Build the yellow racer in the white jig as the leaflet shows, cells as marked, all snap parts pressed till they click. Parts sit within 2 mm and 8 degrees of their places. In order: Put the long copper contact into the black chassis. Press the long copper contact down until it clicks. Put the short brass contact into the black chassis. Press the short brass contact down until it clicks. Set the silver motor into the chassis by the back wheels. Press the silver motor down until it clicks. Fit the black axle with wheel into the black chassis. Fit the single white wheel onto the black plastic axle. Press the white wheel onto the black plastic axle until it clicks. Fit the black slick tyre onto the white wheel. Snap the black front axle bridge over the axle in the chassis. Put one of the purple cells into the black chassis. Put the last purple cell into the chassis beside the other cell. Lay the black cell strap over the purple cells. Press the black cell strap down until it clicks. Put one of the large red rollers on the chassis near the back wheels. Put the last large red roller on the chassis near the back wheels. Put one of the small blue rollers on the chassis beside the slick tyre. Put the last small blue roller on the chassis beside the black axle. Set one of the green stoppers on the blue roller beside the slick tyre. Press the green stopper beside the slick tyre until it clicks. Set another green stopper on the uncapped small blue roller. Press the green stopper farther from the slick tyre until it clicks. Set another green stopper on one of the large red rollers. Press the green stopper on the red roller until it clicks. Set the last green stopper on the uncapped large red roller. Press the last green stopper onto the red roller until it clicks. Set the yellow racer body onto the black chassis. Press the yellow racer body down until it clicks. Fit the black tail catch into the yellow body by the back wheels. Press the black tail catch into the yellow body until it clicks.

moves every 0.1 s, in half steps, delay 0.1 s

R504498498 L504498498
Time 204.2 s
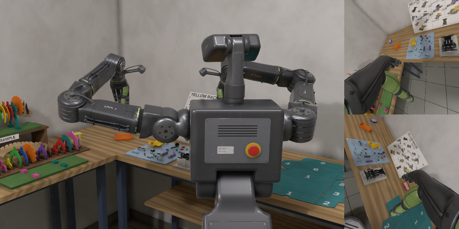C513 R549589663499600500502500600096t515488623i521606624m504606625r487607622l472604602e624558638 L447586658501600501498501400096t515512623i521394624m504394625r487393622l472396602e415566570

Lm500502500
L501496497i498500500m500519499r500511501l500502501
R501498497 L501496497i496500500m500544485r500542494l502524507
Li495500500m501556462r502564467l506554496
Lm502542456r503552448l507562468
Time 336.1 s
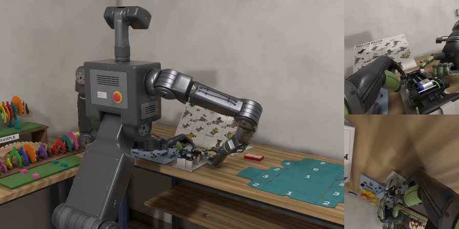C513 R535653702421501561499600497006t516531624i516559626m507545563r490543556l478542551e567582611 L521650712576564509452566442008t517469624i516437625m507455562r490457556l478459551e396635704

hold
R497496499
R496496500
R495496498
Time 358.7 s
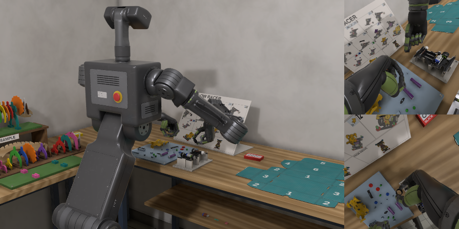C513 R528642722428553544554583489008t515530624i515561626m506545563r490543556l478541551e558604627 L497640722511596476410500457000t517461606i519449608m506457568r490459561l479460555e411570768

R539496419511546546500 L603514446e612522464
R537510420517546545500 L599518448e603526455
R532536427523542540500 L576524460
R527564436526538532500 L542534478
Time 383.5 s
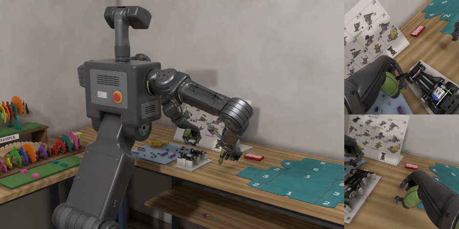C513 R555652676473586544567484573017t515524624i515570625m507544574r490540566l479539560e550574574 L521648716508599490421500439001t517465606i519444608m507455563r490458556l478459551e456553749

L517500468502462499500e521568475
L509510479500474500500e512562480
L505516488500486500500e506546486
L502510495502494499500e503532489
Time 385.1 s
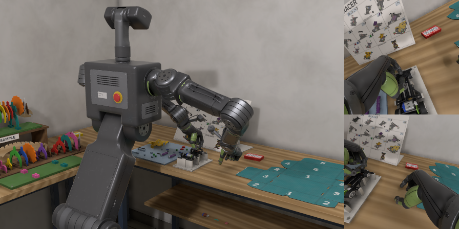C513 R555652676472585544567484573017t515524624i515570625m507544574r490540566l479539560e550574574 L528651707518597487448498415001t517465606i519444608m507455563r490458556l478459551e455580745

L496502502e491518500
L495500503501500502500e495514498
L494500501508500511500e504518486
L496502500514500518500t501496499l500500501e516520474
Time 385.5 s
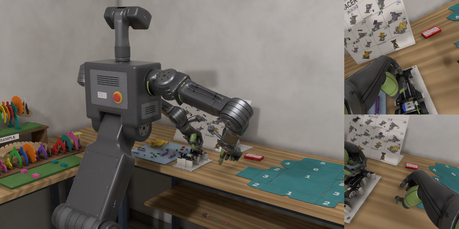C513 R555652676472585544567484573017t515524624i515570625m507544574r490540566l479539560e550574574 L527651708519597486448498415001t517465606i519444608m507455563r490458556l478459551e452585746

L497504499515500519500m500501501r500500501e520522469
L497504499512500519500e517520473
L497498499498500496500e499498503
L496496500492500489500
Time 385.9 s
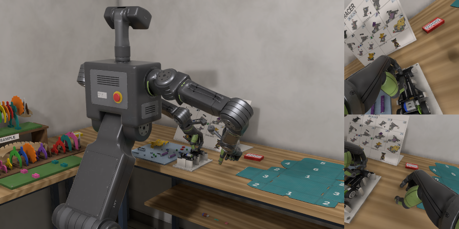C513 R555652676472585544567484573017t515524624i515570625m507544574r490540566l479539560e550574574 L527652708506600496448500415001t517465607i519444608m507456564r490458557l478459552e455589740

hold
Lt501496498m500500501r500500501l501501501
hold
hold
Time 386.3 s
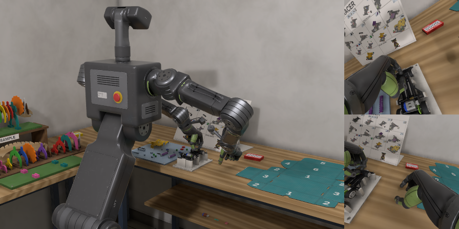C513 R555652677473586544567484573017t515524624i515570625m507544574r490540566l479539560e550574574 L527652708510599493448499415000t518465607i519444608m507456564r490458557l478459552e454588742

hold
L497498499502500499500
L498498496506500503500
L498500496509500509500
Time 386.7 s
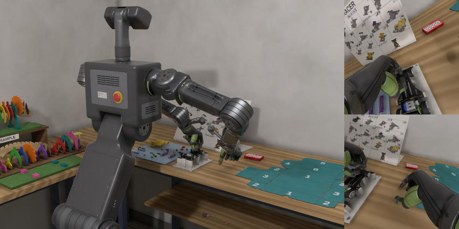C513 R555652676472586544567484573017t515524624i515570625m507544574r490540566l479539560e550574574 L527652708510599493448499415001t518465607i519444608m507456565r490458558l478459553e454588742

L499500498
L498500496
hold
hold
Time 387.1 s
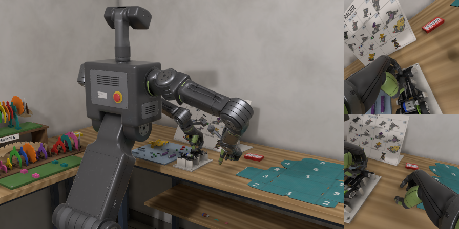C513 R555652676472585544567484573017t515524624i515570625m507544574r490540566l479539560e550574574 L527652708506600497448501415001t518465607i519443608m507456565r490458558l478459553e456588740

L499500498
L501500497
hold
L499500498
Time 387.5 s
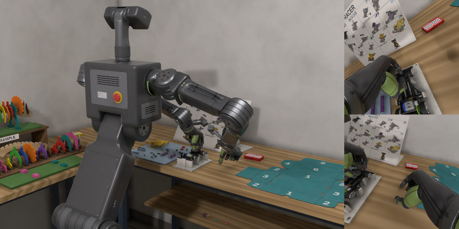C513 R555652676473586544567484573017t515524624i515570625m507544574r490540566l479539560e550574574 L527652708506600497448501415001t517465607i519443608m507456565r490458558l478459553e457588740

hold
L497500499
hold
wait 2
L497504499
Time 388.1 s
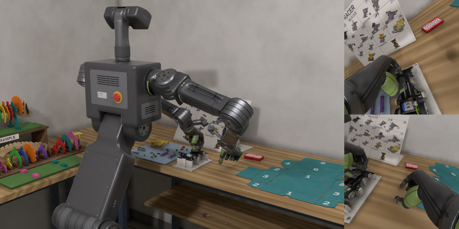C513 R555652676473586544567484573017t515524624i515570625m507544574r490540566l479539560e550574574 L527652708507600497448501415001t517465607i519443608m507456565r490458558l478459553e457588740

L497508499e496516493
L497512499501500502500e493524490
L496514500e493526490
L496518500e493524490
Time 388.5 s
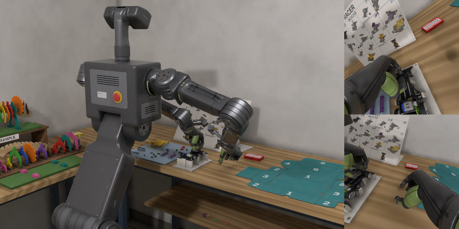C513 R555652676473586544567484573017t515524624i515570625m507544574r490540566l479539560e550574574 L528653708507600497448501415001t517465606i519443608m507456565r490458558l478459553e456590739

L496520500e493524490
L498498501500500500500e503496501
hold
hold
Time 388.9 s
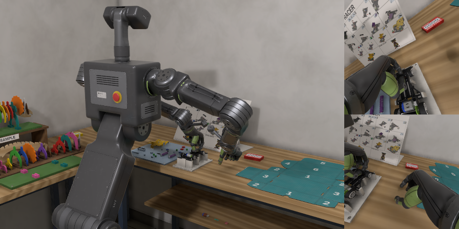C513 R555652676473585544567484573017t515524624i515570625m507544574r490540566l479539560e550574574 L527653708507600497448501415001t518465606i519443608m507456565r490458558l478459553e455592739

hold
hold
hold
L497498499
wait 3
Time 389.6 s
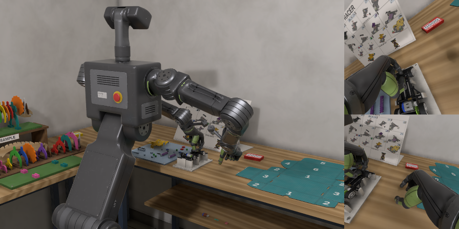C513 R555652676473585544567484573017t515524624i515570625m507544574r490540566l479539560e550574574 L528653708507600497448501415001t517465606i519443608m507456565r490458558l478459553e455591739

Lt500497499i500504498
Lt500499499i500501499
Lt500501500i500499500
Lt500504500i500497500
Lt500506500i500494500
Lt500509502i499492500m500501504r500500502l500500502
Lt500504501m500500506
Lt500501500m500500506r500503504l501501505
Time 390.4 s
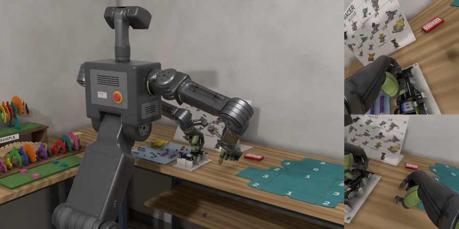C513 R555652676473586544567484573017t515524624i515570625m507544574r490540566l479539560e550574574 L528653708506600498448501415009t517471606i519438608m507456566r490458559l478459553e455591739

Li499500499m499500505r500502504l501501504
Ll501501504
Lm500500502r500500502l500500502
Lr500500502
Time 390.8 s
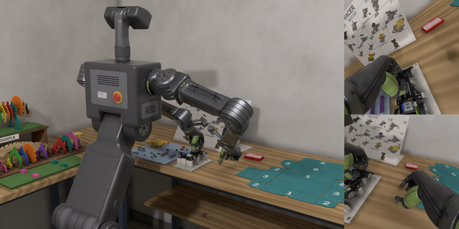C513 R555652676472585544567484573017t515524624i515570625m507544574r490540566l479539560e550574574 L528653708506600498448501415011t517472606i517435608m506457573r490460564l479461558e455591739

Lm500500501r500500502l500500501
hold
L496496500e495512496
L495490498e494514497
L493482499499496503500e495512496
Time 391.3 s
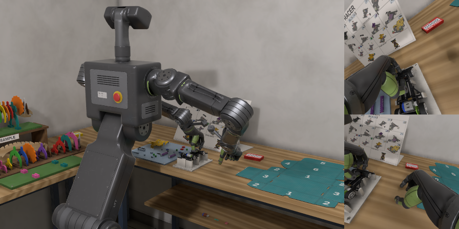C513 R555652676472585544567484573017t515524624i515570625m507544574r490540566l479539560e550574574 L527652708506600497448501415011t517472606i517435607m506457574r490460566l478461560e455592739

L484480504500482504500e496526484
L470482507503466505500e500530475
L461488507504454507500
L460496510503450510500
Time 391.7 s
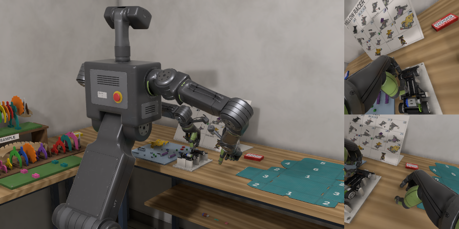C513 R555652676472585544567484573017t515524624i515570625m507544574r490540566l479539560e550574574 L523648709504600499464501407011t517472606i517435607m506457574r490460566l478461560e453597736

L460504510501448511500e513514473
L460508510501446511500e525480491
L460510510500446509500e533450507
L460510514498448510500e528448510
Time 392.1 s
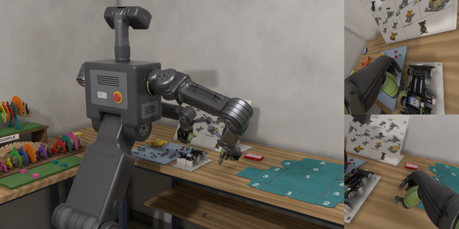C513 R555652676472586544567484573017t515524624i515570625m507544574r490540566l479539560e550574574 L515650711496600500504500400011t517472606i517435607m506457574r490460566l478461560e456598732

L459510512497448511500e519460506
L457512513497446511500e512474505
L457512513496448509500e504486507
L456514512496448509500e496494509
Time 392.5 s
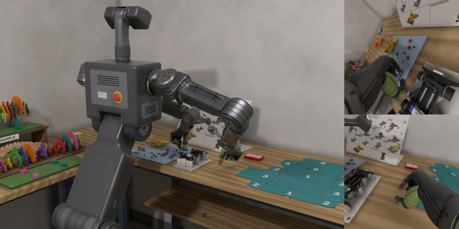C513 R555652676472586544567484573017t515524624i515570625m507544574r490540566l479539560e550574574 L506653714490599494543499410011t517472606i517435607m506457574r490460566l478461560e460590735

L457514513495448507500e489504510
L459514512495450507500e482510514
L466518509494460505500e484514508
L476520506496472505500
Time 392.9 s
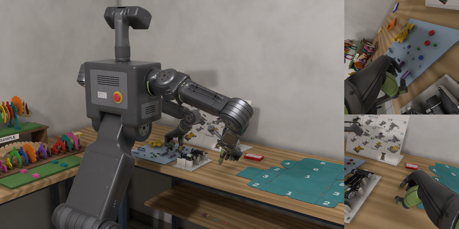C513 R555652676473586544567484573017t515524624i515570625m507544574r490540566l479539560e550574574 L497657717488598486574500433011t517472606i517435607m506457574r490460566l478461560e457590738

L486512503
hold
L497498499500500500500
hold
hold
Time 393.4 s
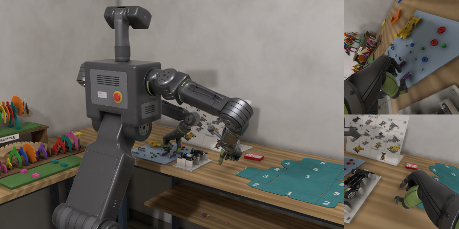C513 R555652676473585544567484573017t515524624i515570625m507544574r490540566l479539560e550574574 L495659717488598484580500439011t517472606i517435607m506457574r490460566l478461560e455592738

L499506498499500498500
L502514499
L500516500
L498514501
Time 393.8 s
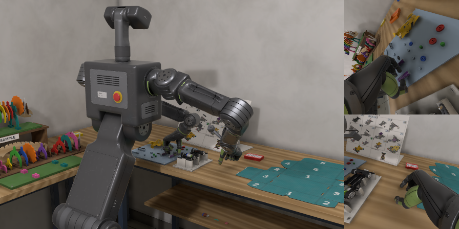C513 R555652676473586544567484573017t515524624i515570625m507544574r490540566l479539560e550574574 L495662717488598483580499440011t517472606i517435607m506457574r490460566l478461560e455593738

L497508499e497512495
hold
hold
hold
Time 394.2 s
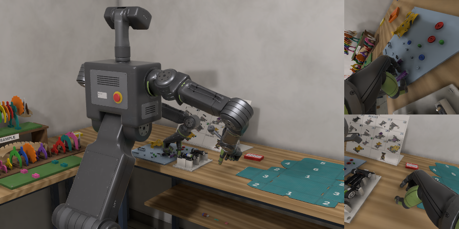C513 R555652676472586544567484573017t515524624i515570625m507544574r490540566l479539560e550574574 L495663717488598483580499440011t517472606i517435607m506457574r490460566l478461560e455595737

Lt500495500i500505500
hold
hold
Li500505500
Lt500499500i500505500
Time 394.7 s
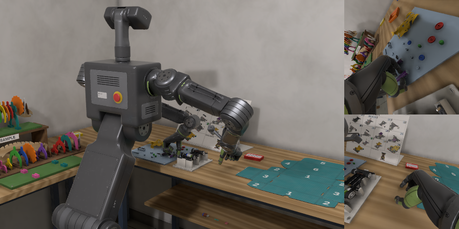C513 R555652676472586544567484573017t515524624i515570625m507544574r490540566l479539560e550574574 L495663717489598483580499440005t517467606i518439608m506457574r490460566l478461560e455595737

Lt500502500
Lt500501499i500501499
Lt501498499i501503498m500500498r500499498l501500498
Lt501496498i501504497m500500497r500500497l501500497
